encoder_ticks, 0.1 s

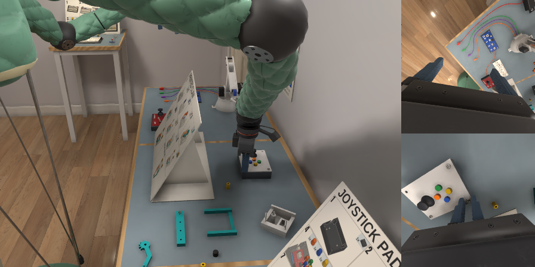R joints 70 66 -114 101 -111 51 -79, 607 -485 846, 0 0 -100, -83 -55 0, 15. L joints 45 18 -24 82 32 -116 22, 906 236 1119, 2 1 -100, 0 -100 -1, 110. Torso joints 934. Base. Camera -167 -1056 1503, 62 62 -49, 71 -70 0
2846,2799,749,3202,789,2628,1152,15,2554,2253,1774,2982,2416,733,2299,110,934,0,0,2048

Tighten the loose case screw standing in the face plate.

2861,2796,729,3200,793,2619,857,15,2554,2253,1774,2982,2416,734,2299,110,935,0,0,2048
